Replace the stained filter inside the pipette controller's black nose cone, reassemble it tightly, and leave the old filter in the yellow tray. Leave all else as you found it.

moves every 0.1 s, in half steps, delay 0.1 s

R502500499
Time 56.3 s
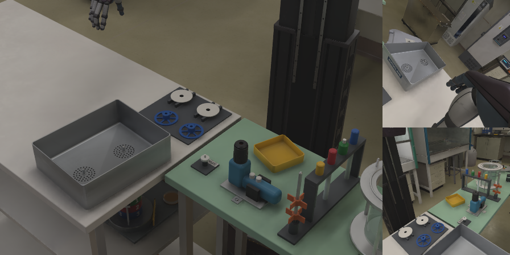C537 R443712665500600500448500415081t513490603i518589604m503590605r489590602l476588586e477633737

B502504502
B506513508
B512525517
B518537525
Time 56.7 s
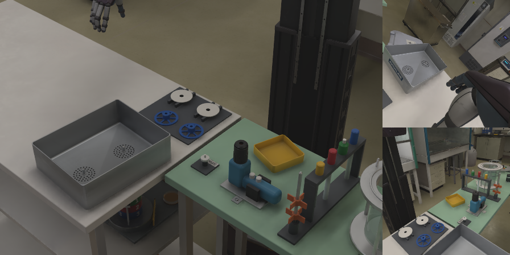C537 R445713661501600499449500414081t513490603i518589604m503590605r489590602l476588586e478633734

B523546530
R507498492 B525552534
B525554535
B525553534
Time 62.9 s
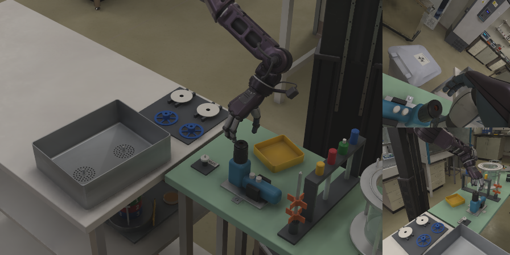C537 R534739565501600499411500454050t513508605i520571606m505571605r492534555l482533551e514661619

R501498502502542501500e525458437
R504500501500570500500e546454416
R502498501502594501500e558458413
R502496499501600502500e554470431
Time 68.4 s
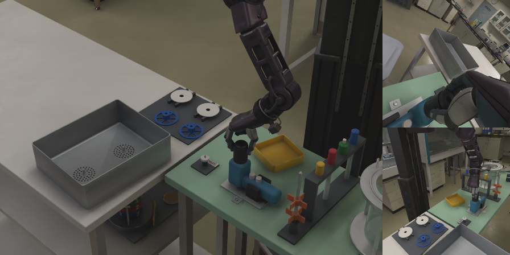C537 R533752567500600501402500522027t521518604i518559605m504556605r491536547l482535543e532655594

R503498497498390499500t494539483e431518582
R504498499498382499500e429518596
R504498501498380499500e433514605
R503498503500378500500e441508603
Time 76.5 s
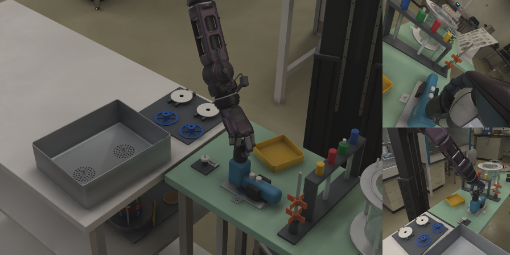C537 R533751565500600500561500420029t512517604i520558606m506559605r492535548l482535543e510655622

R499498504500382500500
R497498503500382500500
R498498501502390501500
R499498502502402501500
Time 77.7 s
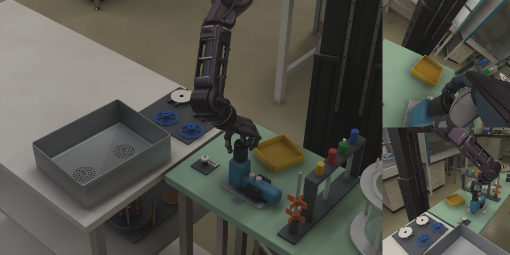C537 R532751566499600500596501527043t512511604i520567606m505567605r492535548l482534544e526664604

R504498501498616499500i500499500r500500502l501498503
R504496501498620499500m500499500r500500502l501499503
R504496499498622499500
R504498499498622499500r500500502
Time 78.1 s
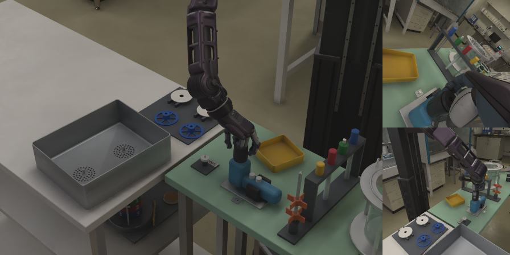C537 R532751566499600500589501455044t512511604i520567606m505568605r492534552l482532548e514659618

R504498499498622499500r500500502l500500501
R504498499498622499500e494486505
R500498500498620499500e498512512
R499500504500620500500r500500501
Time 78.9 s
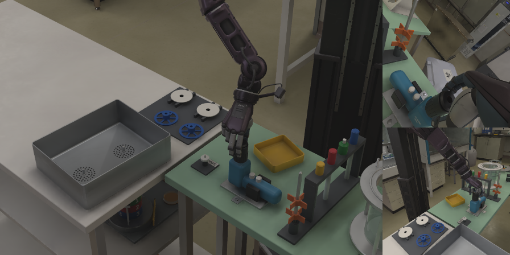C537 R533751566501600500446501416044t512511604i520567606m505568605r492533555l482532550e512660623

R502500499499620502500e549526435
R503500497499620502500e556498411
R501498496501620502500e565474396
R500496494501620504500e566466407
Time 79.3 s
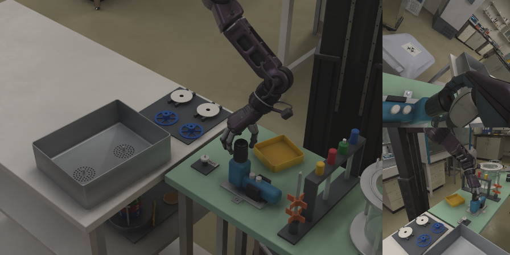C537 R533751567501600500402501482044t512511604i520567606m505568605r492533555l482532550e521665610

R500494494499614502500t500505500i500495500m500495500e556480433
R501496496499600502500e546490453
R501496496499570502500t500505500i500495500m500495500
R502498499499536502500t501500500i500494500m500495500
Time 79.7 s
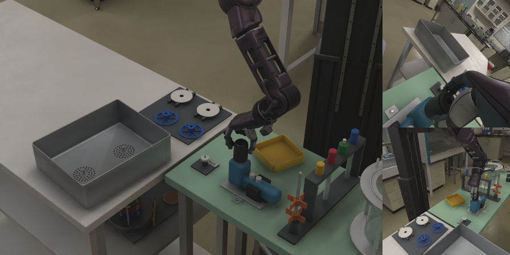C537 R533751566500600500420500560037t512514604i520563606m505563605r492533555l482532550e533660595

Rt501499500i500494500m500495500
Ri500494500m500495500
Ri500499500m500495500
Rt501505499i500497499m500498499
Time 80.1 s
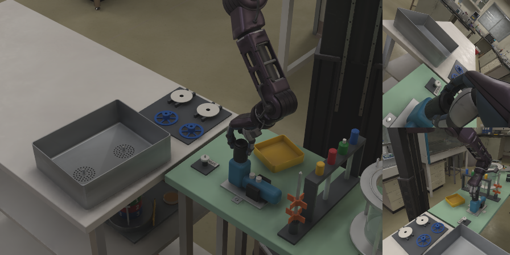C537 R532751566499600500426499568033t512513604i520559606m505559606r492533555l482532550e534661595

Rt501513498i499493498m500495498r500501498l500501499
R502498499500486500500t501519496i499489497m500492496r500500497l501500498e502486492
R502498499500462500500t501514498i499491498m500493497
R502498499500432500500t501514498i499490498m500492498r500500498l501500498e491470495
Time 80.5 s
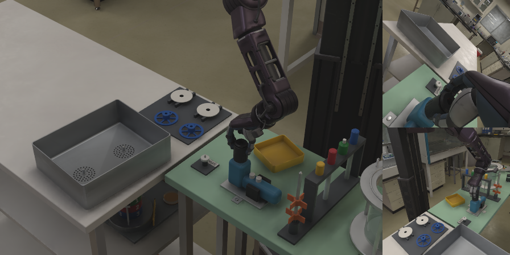C537 R533751566500600500422499563029t512516604i520558605m505558605r492534553l482533549e534660594

R502498501500406500500t501515497m500491497r500500498l500500498
R502498501501388498500t502517496i498489497r500500498l500500498e461478526
R504498501501382498500t502520495i498488496m500490496r499500498l500500498e438502559
R506500502501380498500r499500498l500500498e429520583
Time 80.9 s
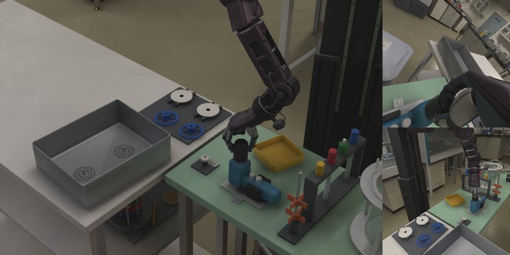C537 R532751566500600501400500503029t513516604i520558606m505558605r492534551l483533546e530655595

R506498502498380499500t501520495m500489496r500500498e426520601
R505498504498378499500r500501498l500501498e432518607
R503498503498378499500e442508602
R503498503498380501500
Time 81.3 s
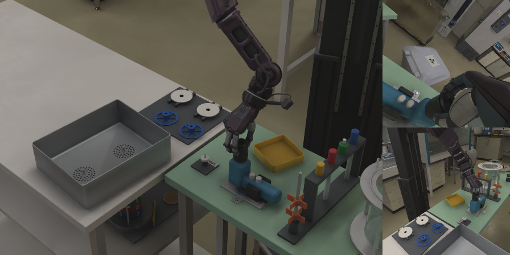C537 R532751566500600500430501428029t513517604i520558605m505558605r492534549l482533544e516658613

R503498503499380502500e470468545
R503498503500380500500i498487497r500501499l500501499
R503498503501380498500
R503498505501380498500
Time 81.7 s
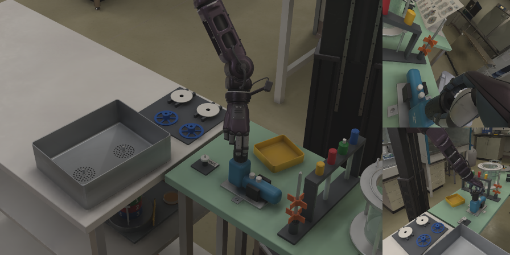C537 R533751565500600500505500400029t512517604i520558605m505558605r492535548l482534543e510654623

R500498506502380501500
R501498504502380501500
R498498506502380501500
R498498506500380500500
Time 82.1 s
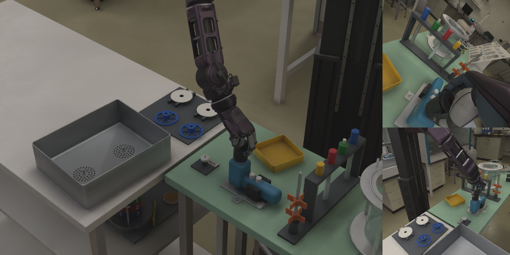C537 R533750565500600500577500436029t512517604i520558606m505558605r492535547l482535543e511655621

R499498504500380500500
R499498504500392500500
R499498504502412501500
R499496502502434501500
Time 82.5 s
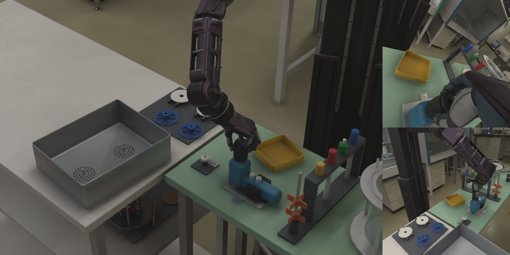C537 R533750566500600499600500509029t511517604i520558606m505559605r492535547l482535543e520661609

R499494502501450502500
R499494502499466502500
Rt505519495r500501499
R499494502500496500500
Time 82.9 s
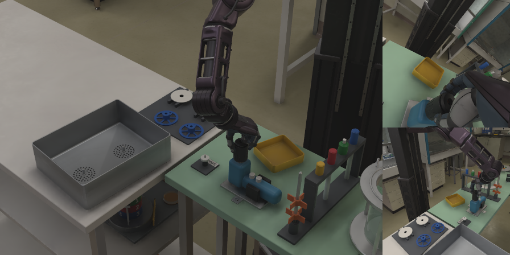C537 R533750566500600500592500540029t511517604i520558606m505559605r492535547l482535543e527664602

hold
hold
R499498502t503515497i499490497m500491497
R499500502499504502500t501505499i500497499m500497499
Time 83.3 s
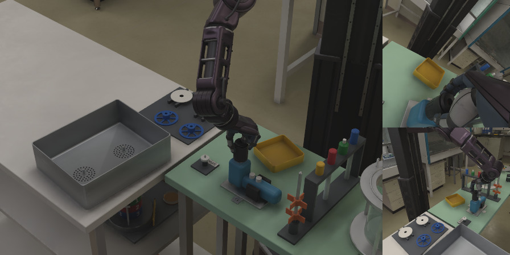C537 R533750566501600500591499541029t511517604i520558606m505559605r492536547l482535543e528664602

Rt500499500i500501500m500501500
R498500501499510502500t500497500i500503500m500503500
R500500500499534502500t501495500i500505500m500505500
R500500500498564499500t501493500i499510499m501508499r500499503l500500502
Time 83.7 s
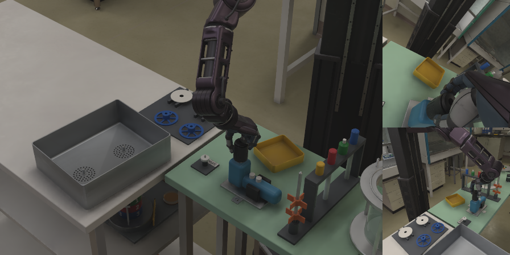C537 R533750566500600500593500537034t511515604i520561606m504562606r492536547l482535543e528664602

R502498499498594499500t501497500i499508499m501508499l500499503
R504498499498612499500t501499500i500504500m501504500r500498506l500498505
R504496499500622500500m501500500r500499503l500499503
R505496497498624499500m500498500
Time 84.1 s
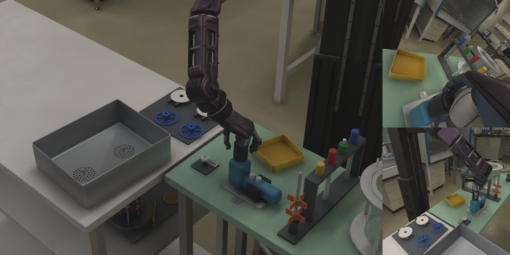C537 R532751566499600500597501475046t512511604i520569605m505569605r492534551l482533546e517660613

R505496497498624499500i500499500r500500502l501500501
R505498497498624499500
R503498497498624499500l500500501
R501498498498624499500r500500502l500500501e496496507
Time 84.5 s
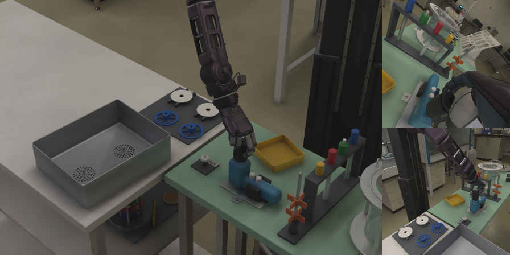C537 R533750566500600500547500411044t512511604i520568605m505568605r492534553l482533548e510654623

R500498500498622499500l500500501e501528517
R498500506502620501500l500500501
R499500504501620502500l500500501
R502500501501620502500e531544466
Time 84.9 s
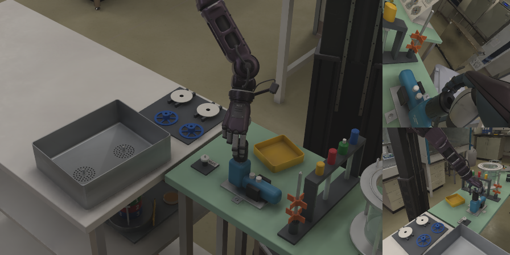C537 R532750566501600500456500410044t512511604i520568605m505568605r492534555l482533549e511659624

R502500499499620502500e539536447
R503500497499622502500e546530439
R502500499499622502500e553512422
R502500499499620502500e561482403
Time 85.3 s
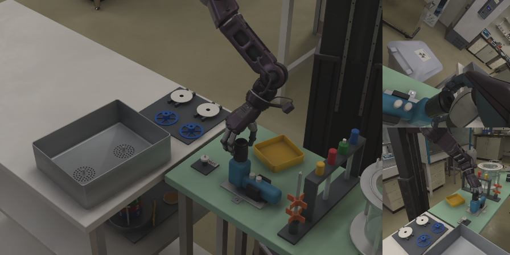C537 R533751566501600500407501462044t512511604i520568605m505568605r492534555l482533549e517664616

R501496496499620502500e566470399
R500496494499620502500t500505500i500495500m500495500e562474419
R500496494499608502500e553486443
R501496496499588502500i500495500e541494462
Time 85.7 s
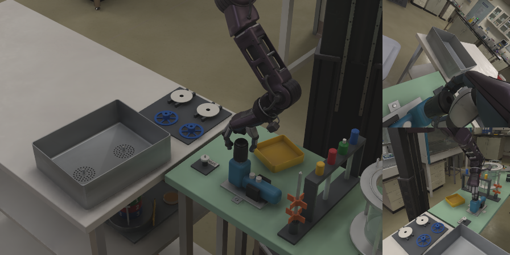C537 R533751566500600500409500541040t512513604i520565605m505565605r492534555l482533549e529660599

R501496496500554500500t500504500i500495500m500495500
Rt501504500i500495500
Rt501499500i500495500m500496500
Ri500499500m500495500
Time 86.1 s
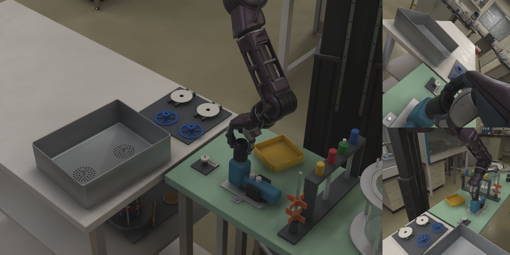C537 R533750566500600500426500568032t511515604i520560606m505560605r492534555l482533549e534660594

Rt501506499i499497499m500498499
R502498499499486502500t502515497i499494498m500496498r500500498l501500499e502490492
R504498499499462502500t502523495i499490497m500493497l501500498
R502498501500432500500m500492497r500500497
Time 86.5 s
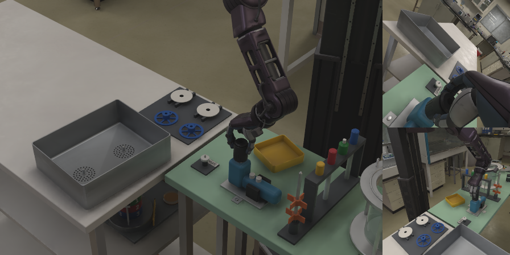C537 R533750566500600500422500563030t512516604i520559605m505559605r492534554l482533549e534659594

R500498500500406500500i499488497m500490497l500500498e477466508
R501498502500388500500r500500498l500500498e461478526
R501498502500380500500r500500498e441500555
R504498501501382498500t502521495r500500498l500500498e429516581
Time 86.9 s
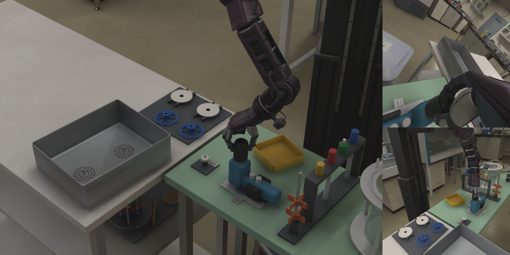C537 R533750566500600500400500502029t512517604i521559605m506559605r492534552l482533546e530655595

R504498501500380500500e429520597
R504498501498380499500m499491497r499500498l500501498e432518607
R504498501498380499500e443504598
R503498503498380501500
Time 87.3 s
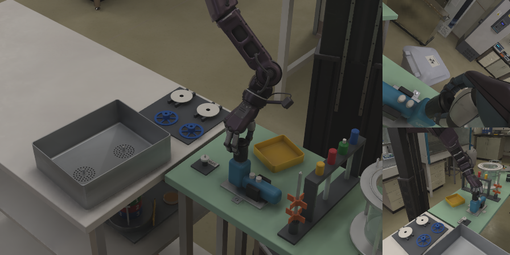C537 R533750566500600500430501428029t512517604i521559605m505559605r492534549l482534544e516658613

R503498503499380502500t502520495r500501499l500501499
R501498502500382500500
R502498501501380498500
R501498502501380498500
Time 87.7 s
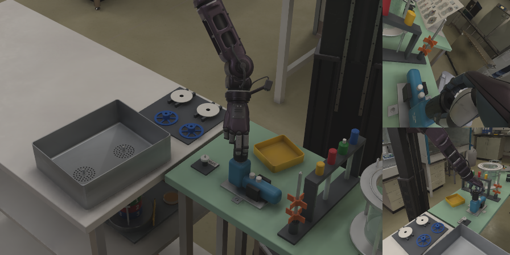C537 R533750565500600500505500400029t512518604i520559605m505559605r492535548l482535543e510654623

R501498504500380500500r500501499
R501498504502382501500e514524481
R501498504502382501500
R501498504502382501500
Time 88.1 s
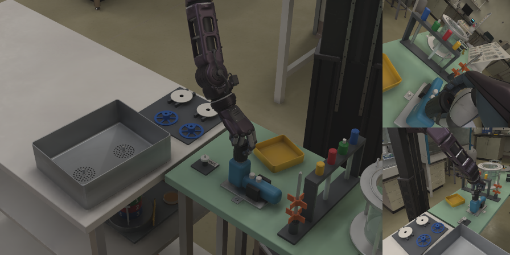C537 R533750565499600500577500436029t512518604i520559605m505559605r492536547l482535543e511655622

R501498504501382498500
R501498504501392498500
R501498502502410501500
R502498501502432501500
